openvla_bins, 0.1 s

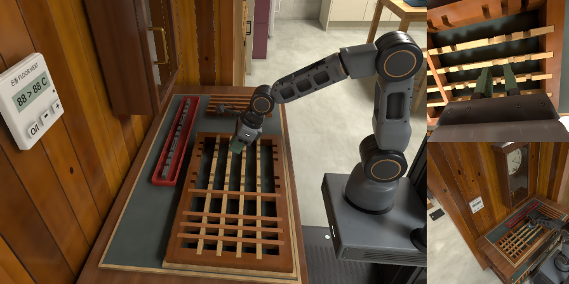R 72 12 1010, -39 71 59, 11 -60 79, 24. Camera 1488, -3 -80 -61

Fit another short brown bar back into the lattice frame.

130 116 143 128 128 128 65
